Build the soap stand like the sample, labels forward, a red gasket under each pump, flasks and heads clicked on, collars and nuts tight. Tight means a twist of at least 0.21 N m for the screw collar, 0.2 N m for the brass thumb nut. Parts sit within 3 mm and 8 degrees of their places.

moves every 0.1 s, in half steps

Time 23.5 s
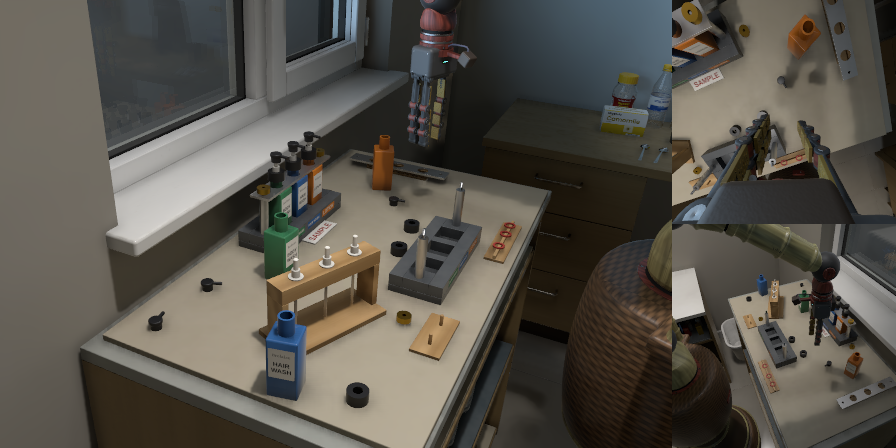C528 R551612571500600499572500569044e623497506

R438494621
R436496620
R437496617
R447502603
R460508583
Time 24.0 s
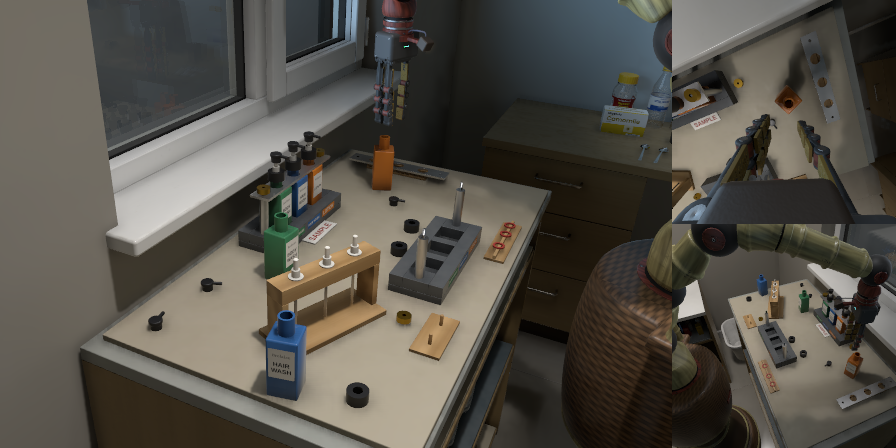C528 R535612600500600499572500569044e607512526

R476518550501502504500
R490526520
R501522504
R504512499
R502504499
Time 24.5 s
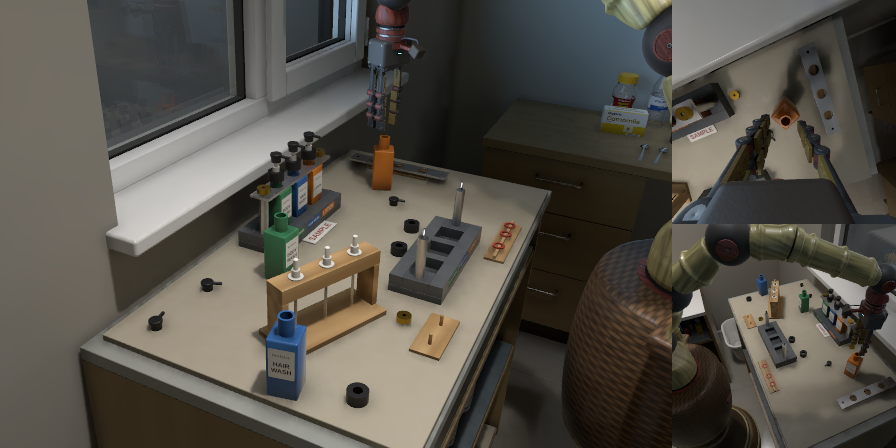C528 R533617604499600499573501569044e603517532

hold
R503500501
hold
hold
hold
R506512500
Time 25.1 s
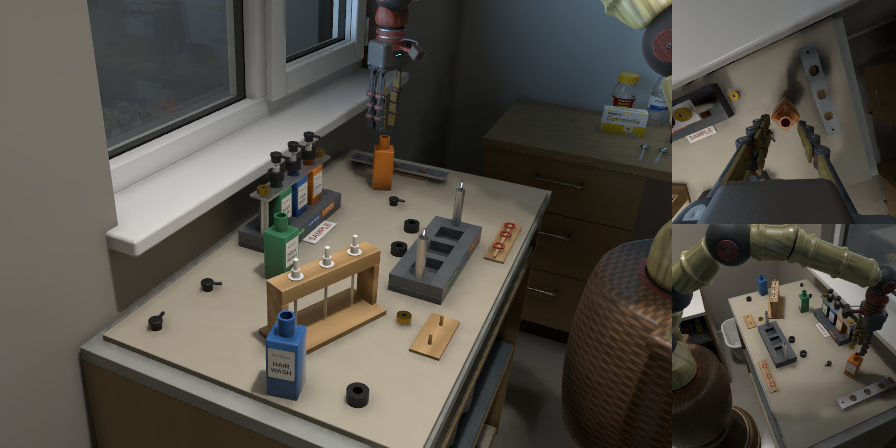C528 R533618605499600500573501569044e603518532

R511530501
R511548501
R506552500500500500468
R504540499
R502522499
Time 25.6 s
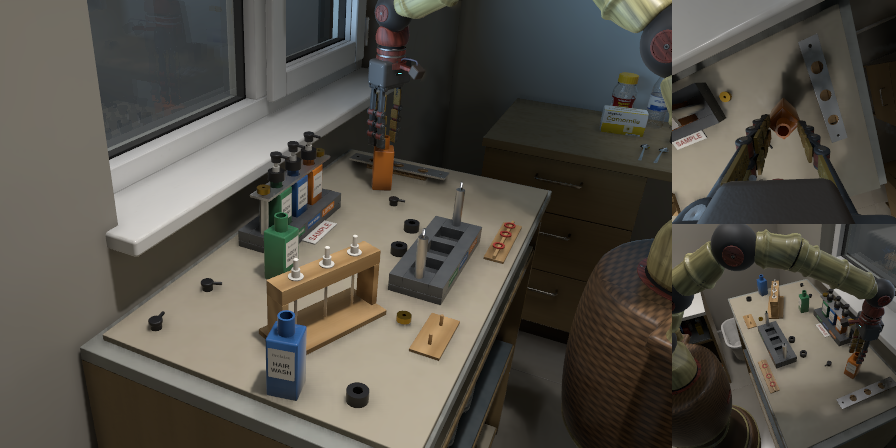C528 R534629605499600499573501569044e602521534

R504506499
hold
R504496499
hold
hold
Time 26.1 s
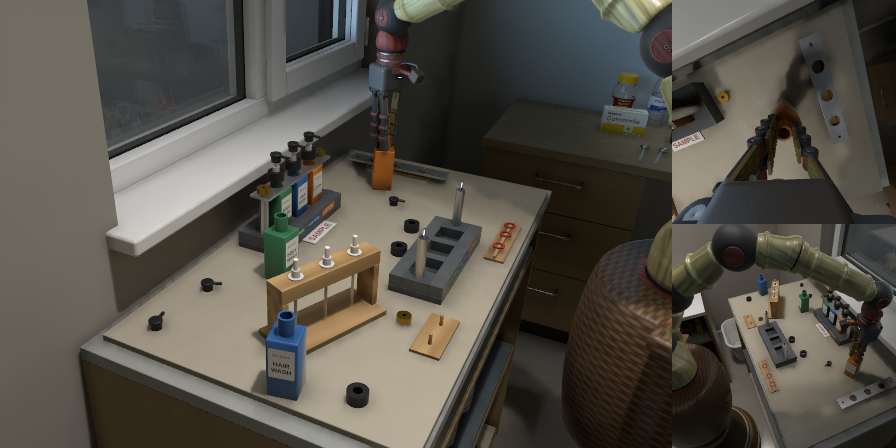C528 R534630605499600499573501569022e601521534

hold
R502482499
R503464497
R510436484500502500500
R517420463500506500500
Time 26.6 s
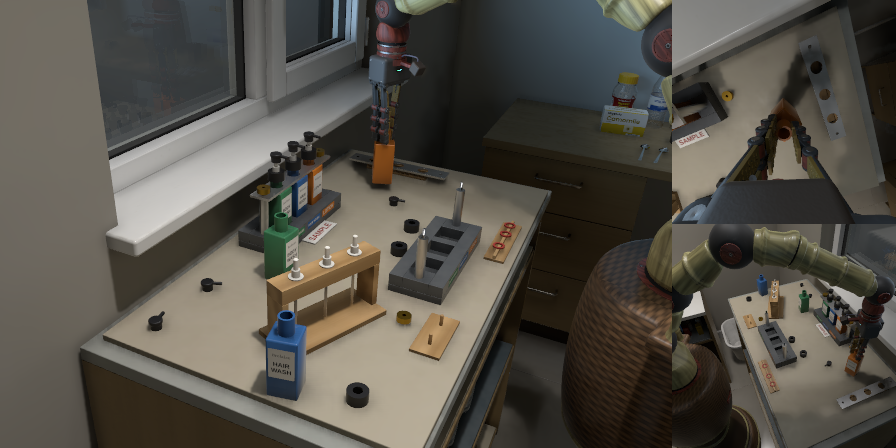C528 R535624604499600499573501568021e603518532

R528418432500512500500
R540426405500516500500
R546436390499518498500
R546438388497518499500
R544442391497520499500
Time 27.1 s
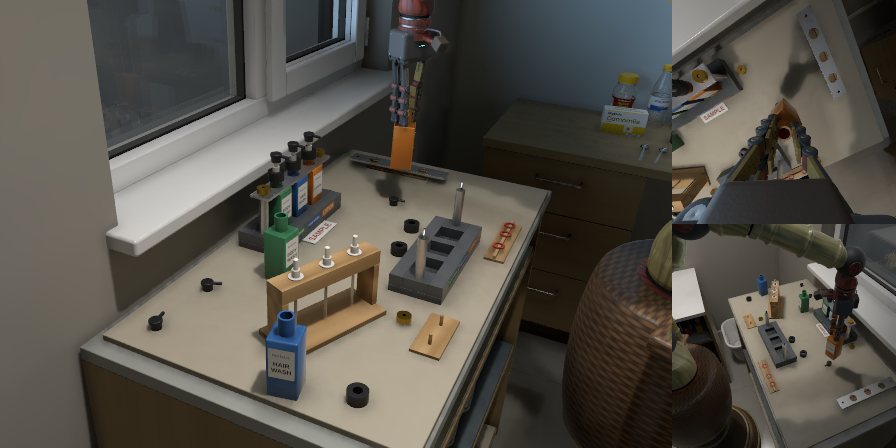C528 R543607580499600501581500558021e616501513

R544442391497520499500
R546440388497520499500
R545440386497520499500
R547446386497520499500
R547460386497520499500
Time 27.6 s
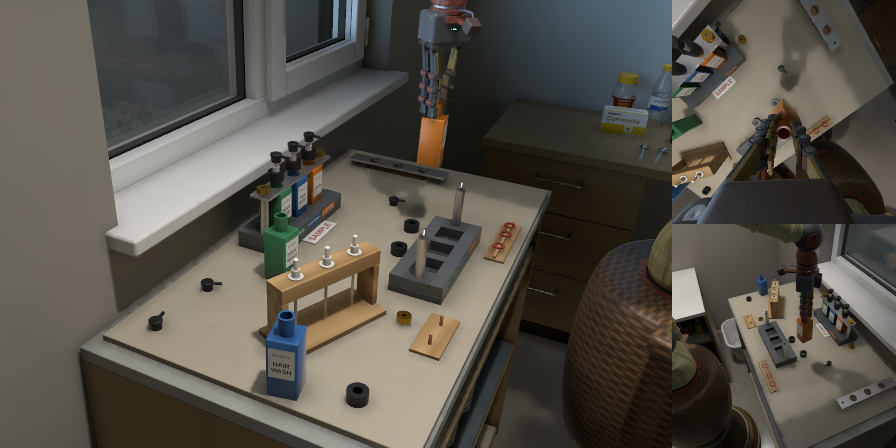C528 R554593551499600501590501543021e635490492

R543492393497518499500
R537528408497516499500
R527572434497512499500
R517600461
R509598482498502501500
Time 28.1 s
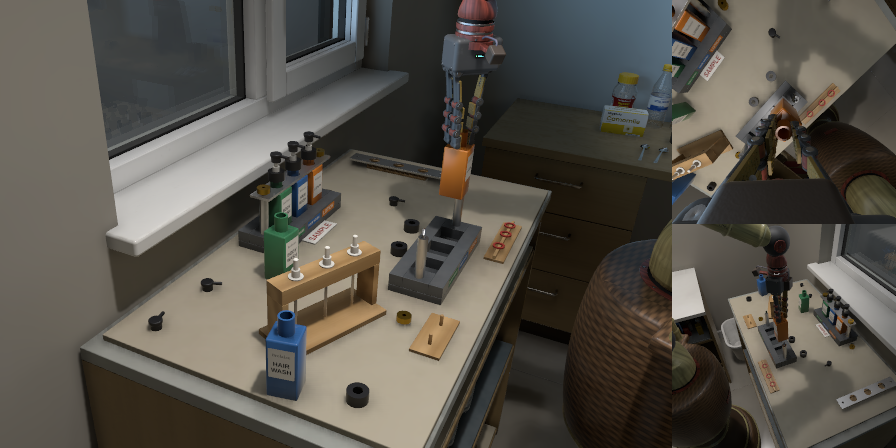C528 R562601532500600500595500532021e643489484

R504574492
R503542497
R504520499
hold
R504500499
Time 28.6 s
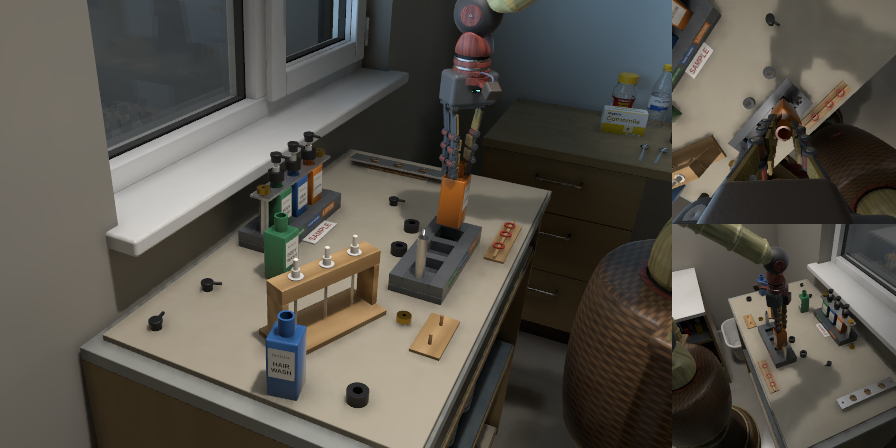C528 R562615530499600500595501532021e639491486

hold
hold
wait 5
R503508501
R503520501
R504528501498502501500
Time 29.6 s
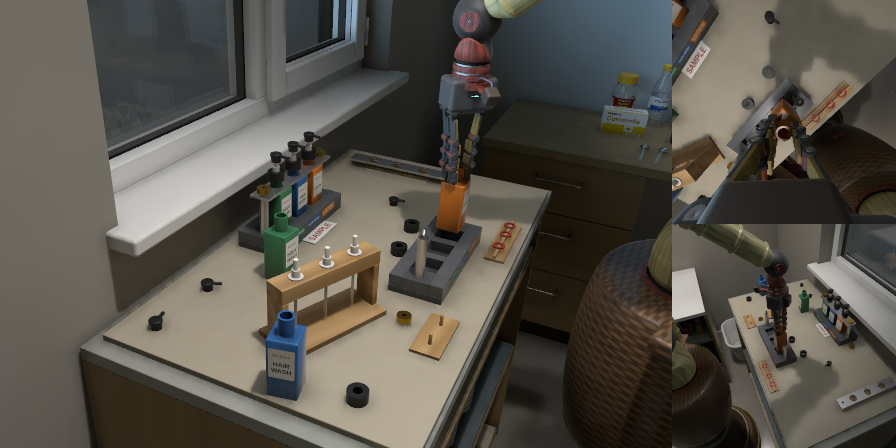C528 R562619530500600500595501532021e638491487

R504526499
R504524499
R502524499
R502524499
R502522499
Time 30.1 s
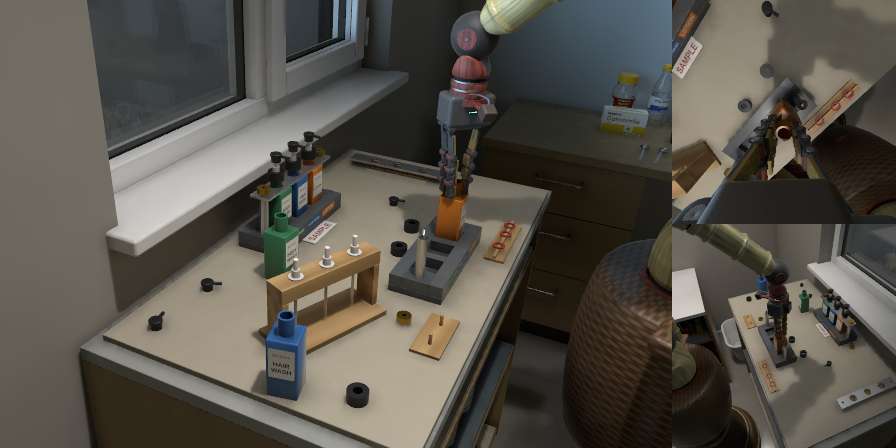C528 R562626530499600499595501531021e634493489

R504512501
hold
Re488496508
R502498499
hold
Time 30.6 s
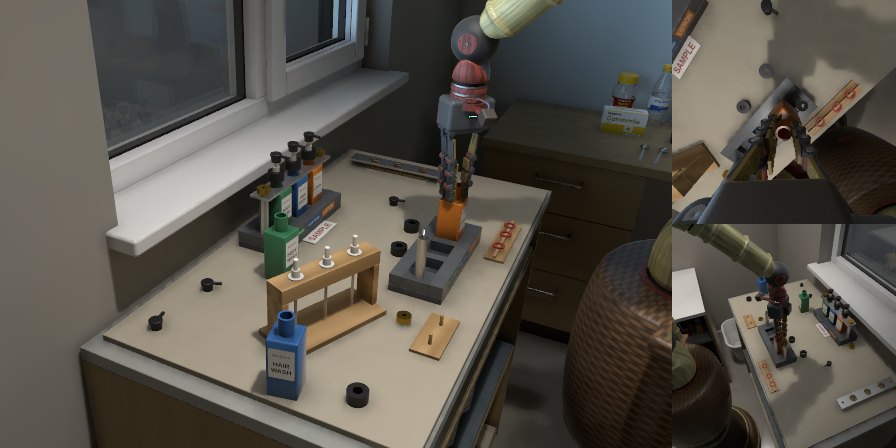C528 R562627530499600499595501531021e633493490

hold
R504506499
R504514499
R502524499
R502530499
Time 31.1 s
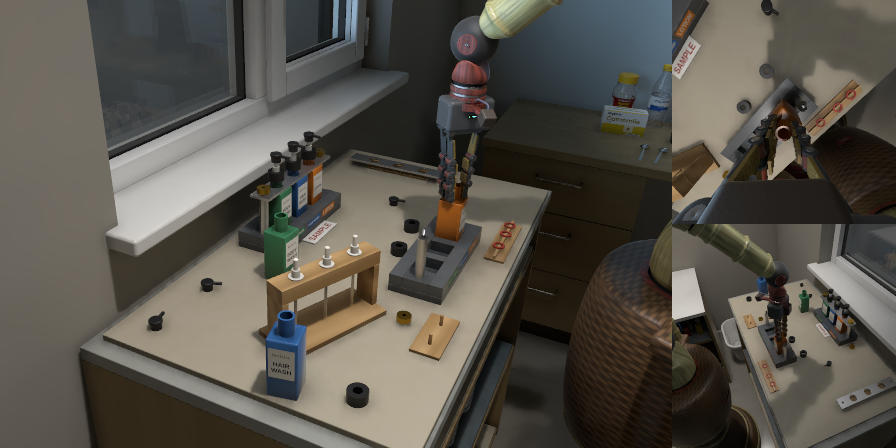C528 R562627530499600499595501531021e632493490

R504532499
hold
hold
R504522499
R504512499
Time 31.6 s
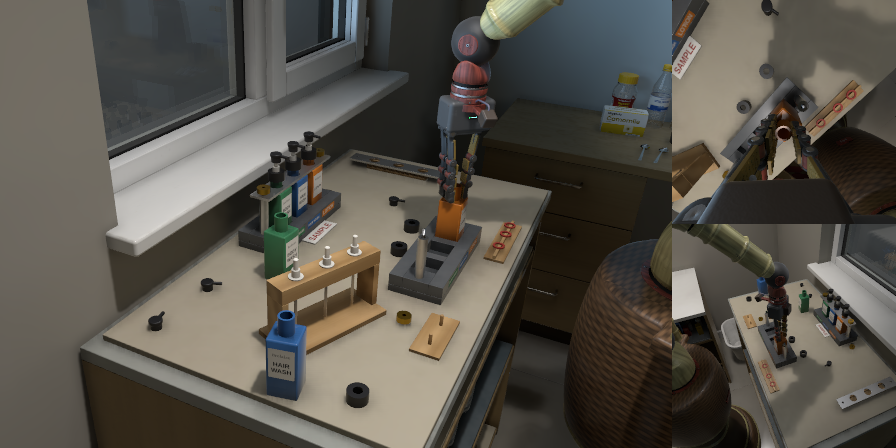C528 R562627530499600499595501531021e632493491

R502502499
R502494499
R502492499
hold
hold
R502494499500500500515
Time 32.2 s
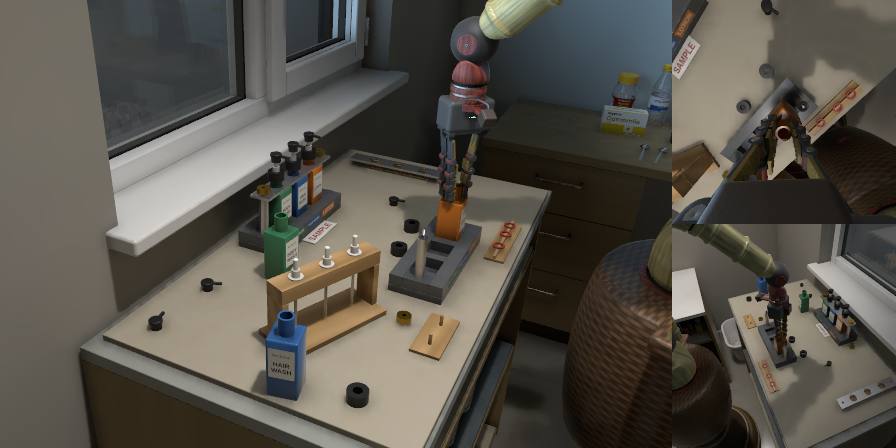C528 R562627530499600499595501531021e633493490

R502496499
hold
hold
hold
R504500501
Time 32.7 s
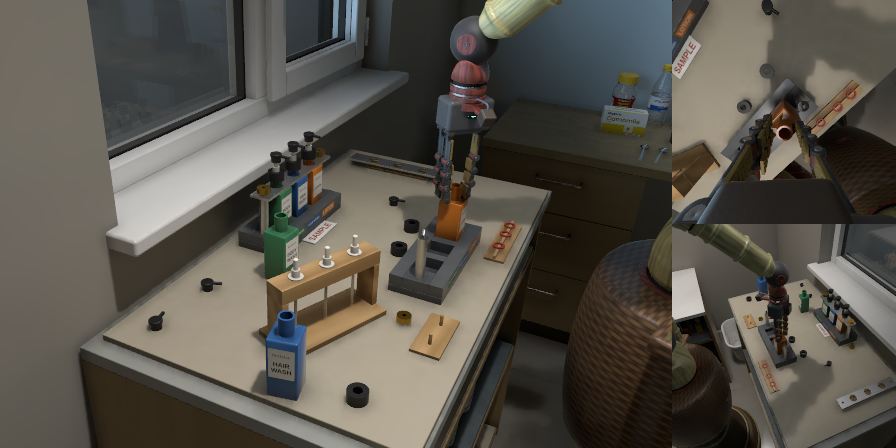C528 R562627530499600499595501531036e633493490

hold
hold
hold
R504482499
R502464499
R500434500
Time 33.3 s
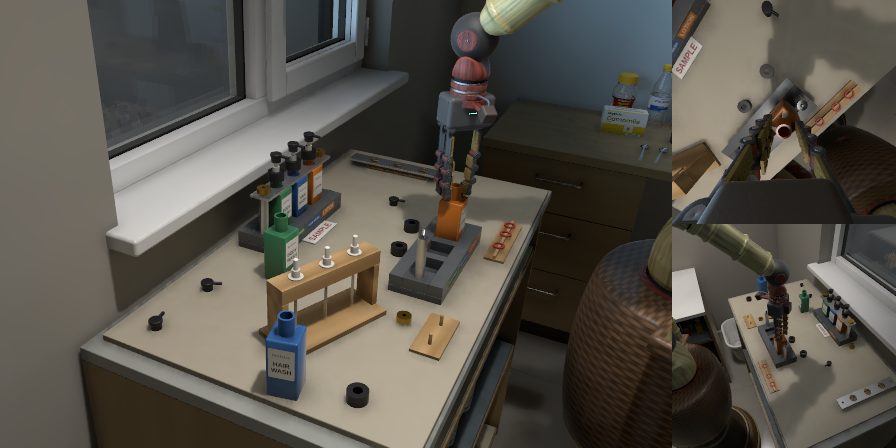C528 R562626530499600499595501531036e634492489

R495410497500500500508
R474400490500504500500
R447412479499508498500
R414442469499514498500
R390468460500516500500
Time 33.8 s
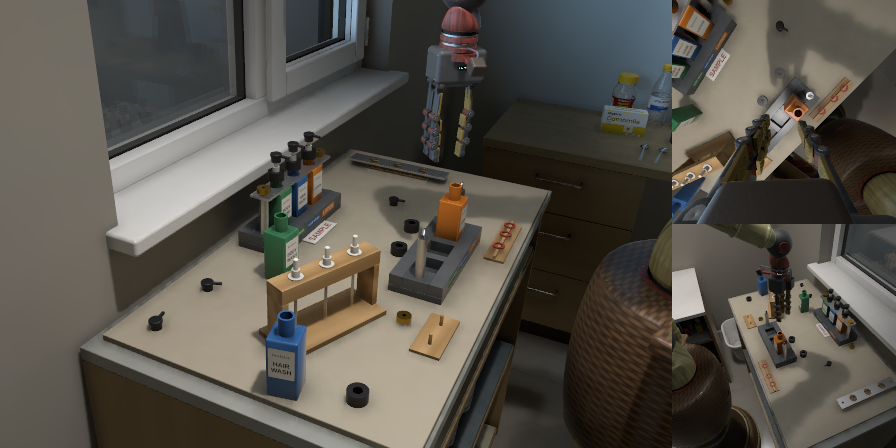C528 R552604527500600499596501526044e636490486

R380486455500518500500
R381490452500520500500
R384494454499520503500
R382494454499518504500
R382494454499518503500
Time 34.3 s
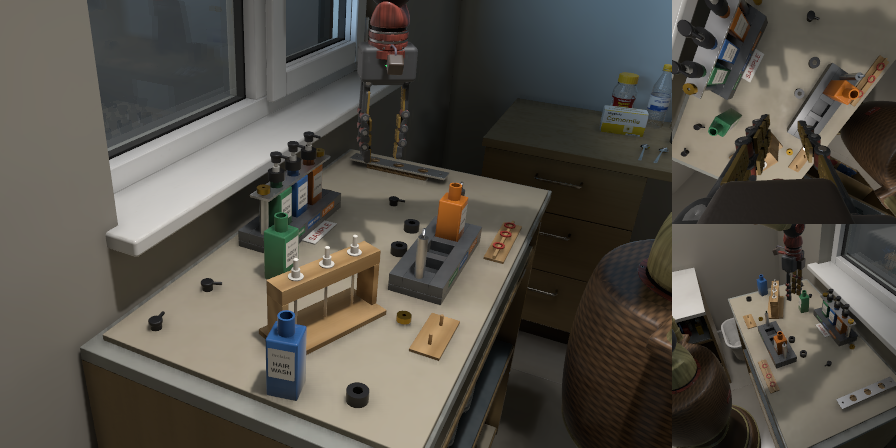C528 R524602517500600500599500512044e615496488

R380494453501520502500
R380496453501520502500
R384498454499518504500
R394514459499516504500
R407534465499514503500
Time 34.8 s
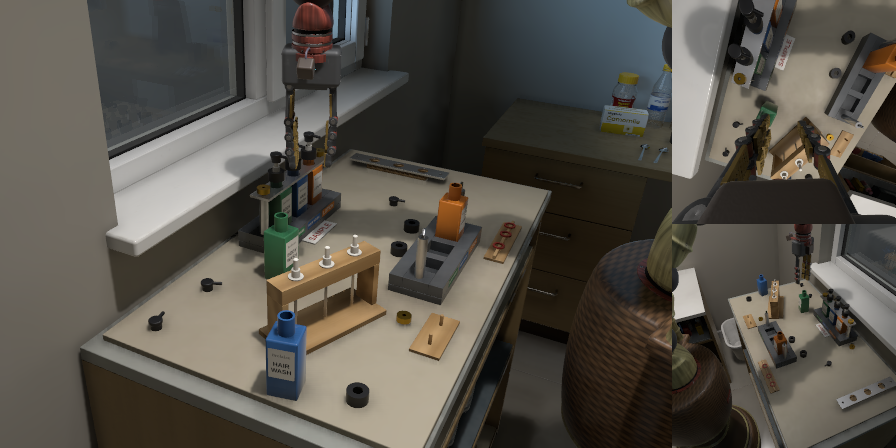C528 R490602504500600500600500494044e591508487

R434558473501510502500
R463568485501506502500
R489558493
R500536500499502503500
R504516501
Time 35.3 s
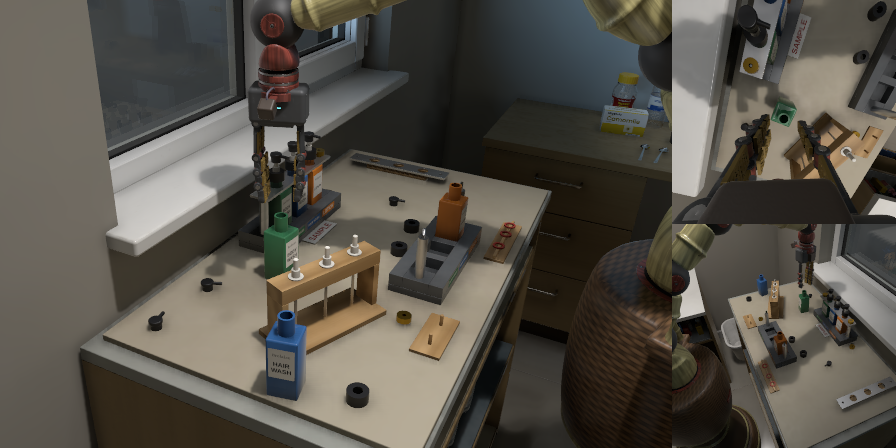C528 R480616501500600500599500489044e581517486

R504508501
R502504499
hold
hold
R504498499
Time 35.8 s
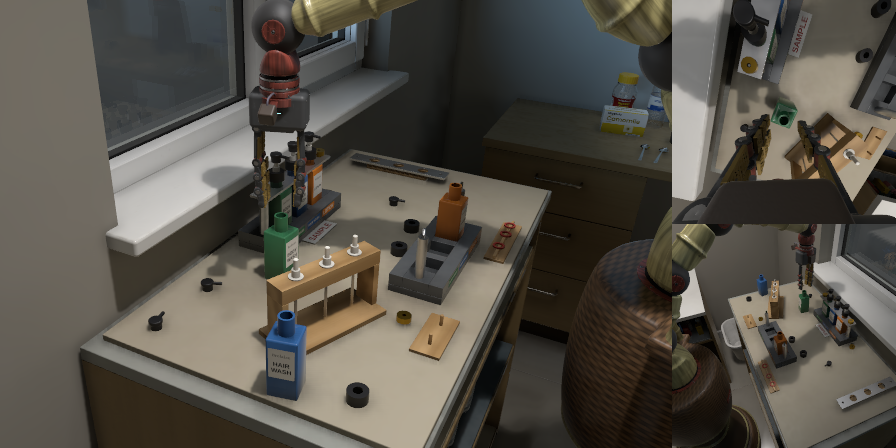C528 R480618501500600500599500489044e580518486

hold
hold
hold
R504512501
R504528501
R504548501
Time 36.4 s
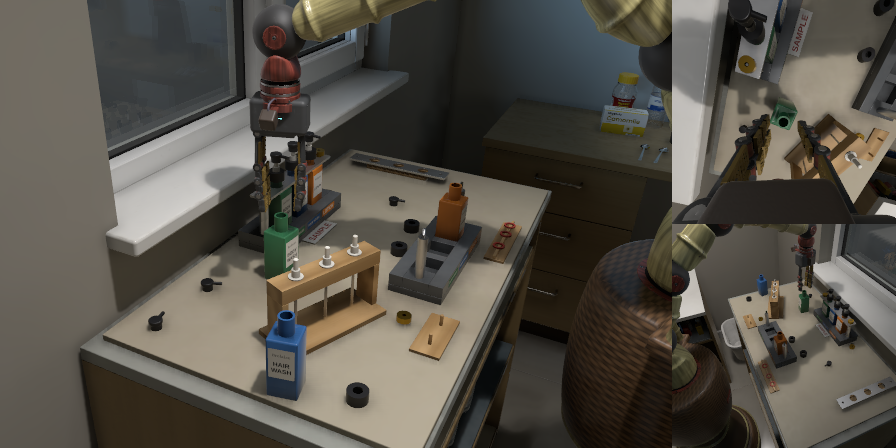C528 R480621501500600500599500489044e579519486

R502550499501500502468
R502540499
R502520499
R504506501
hold
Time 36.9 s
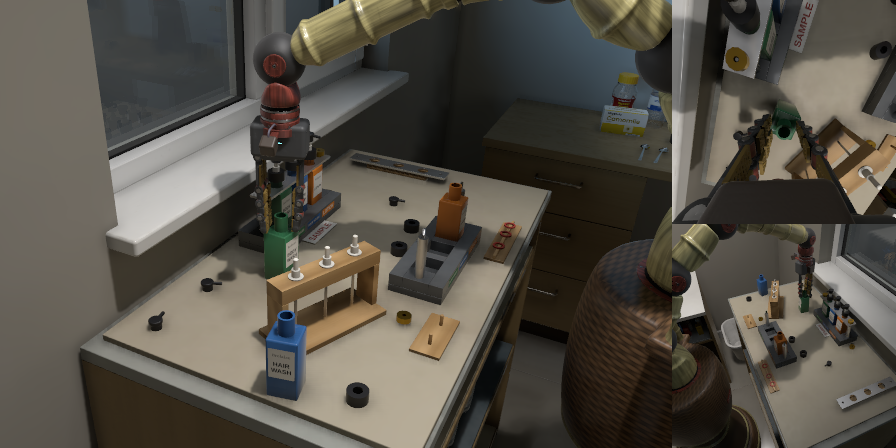C528 R480630501499600500599501489036e577521487

hold
hold
hold
hold
R504480499
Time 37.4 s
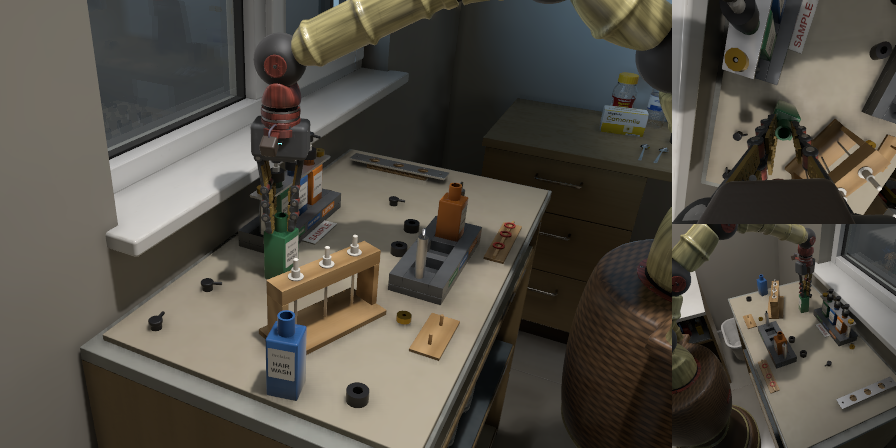C528 R480630501499600500599501489022e577521487

R504460499
R510430499
R521412500
R538402500500498500500
R558404502
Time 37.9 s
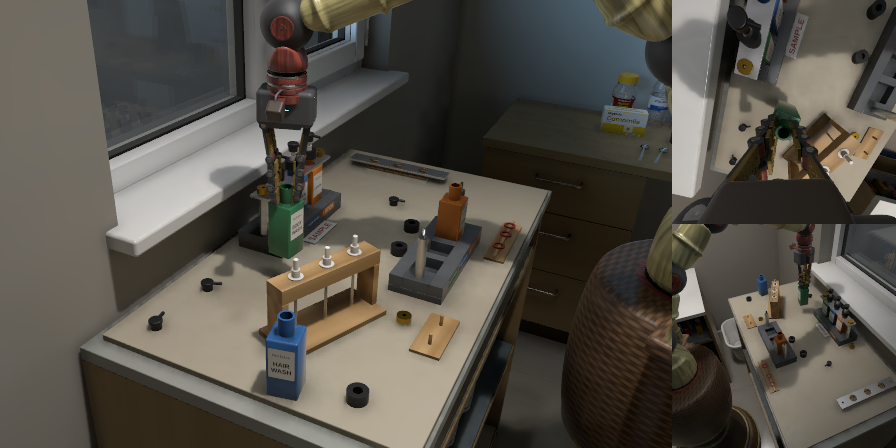C528 R484614501499600500599501489021e585514486

R585416502499496498500
R608430503499496498500
R625446501499496498500
R631458502499496498500
R635466502499494498500
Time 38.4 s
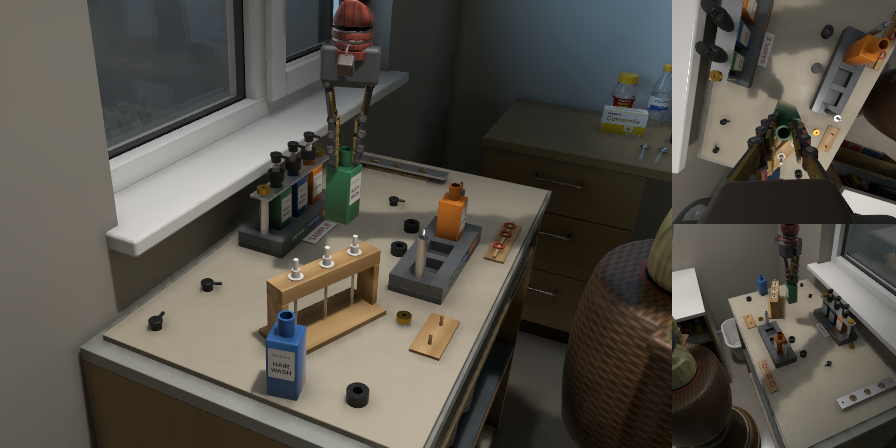C528 R511598501498600500600502492021e611497484

R633472503501494497500
R633486501501494497500
R626506501
R604544502499496498500
R576578501
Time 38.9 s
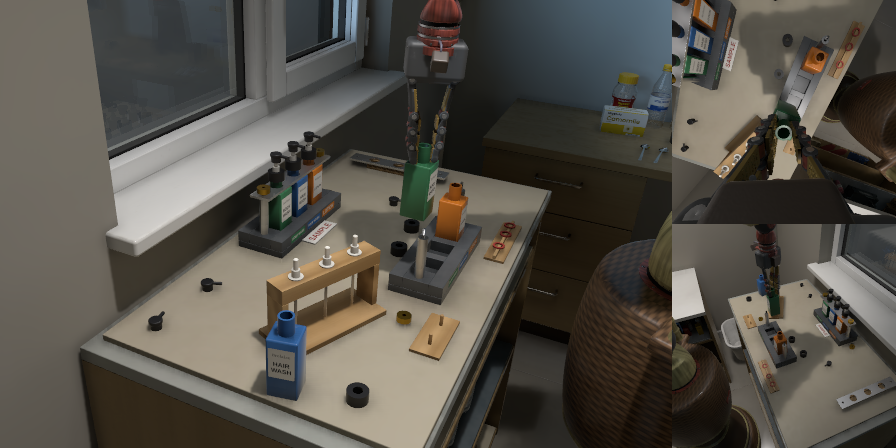C528 R542598501497600500600503497021e637489480

R542588501
R517572501
R506544500
R506520498
R506504500
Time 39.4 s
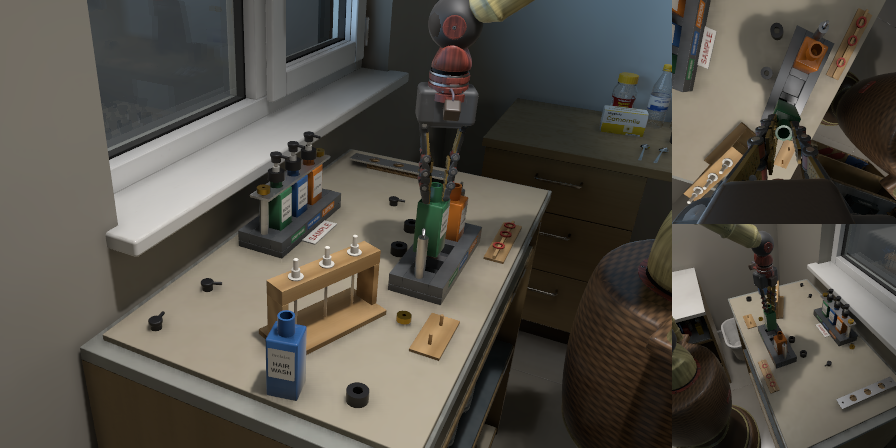C528 R547615501499600500600501497021e635491481

hold
hold
R502498499
hold
hold
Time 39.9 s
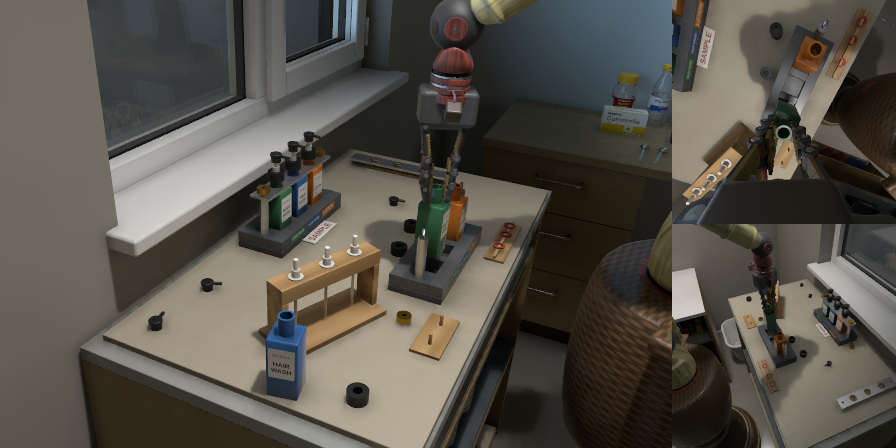C528 R547615501499600500600501497021e635491481

hold
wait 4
R502508499
R501522497
R501530497
R501528497500498500500
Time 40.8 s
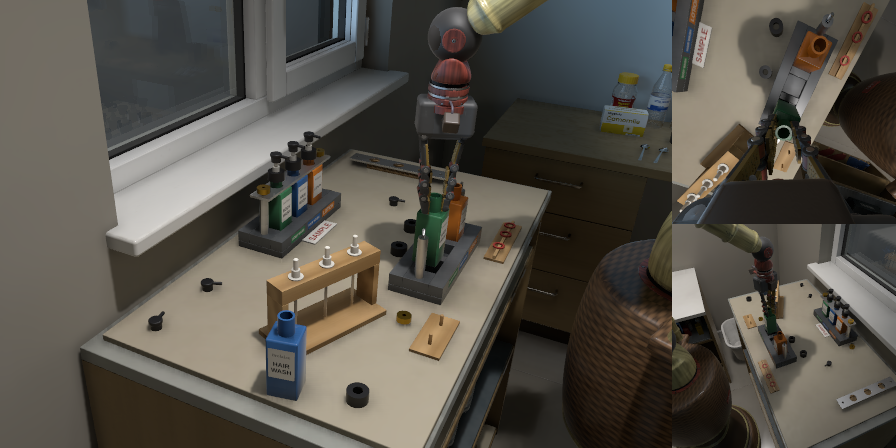C528 R547620501499600500600501497021e632492481

R504526499
R504524499500500500500
R504524499
R502522499
R502514499
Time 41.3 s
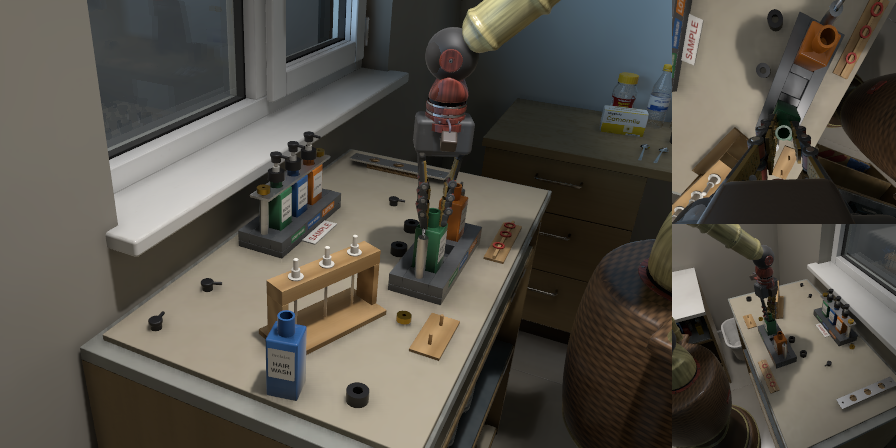C528 R547627501499600500600501498021e628494482

hold
hold
R504508499
R504518499
R504526499
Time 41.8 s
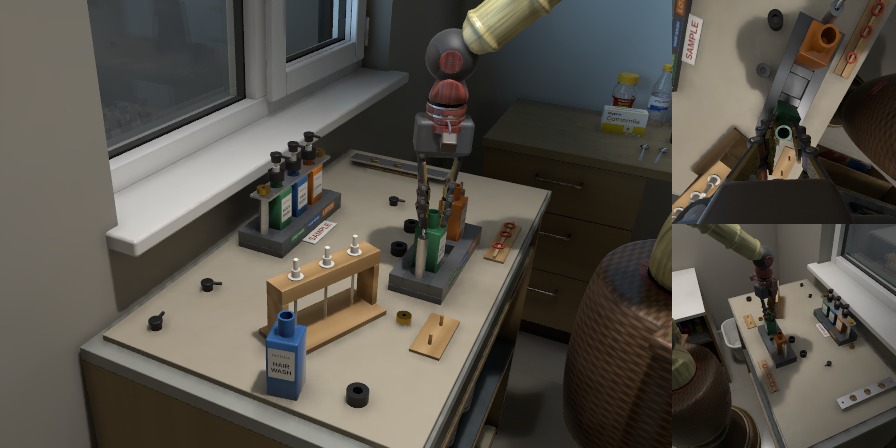C528 R547627501499600500600501498021e627494482

R504534499
hold
R504532499
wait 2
R504522499
R504512499
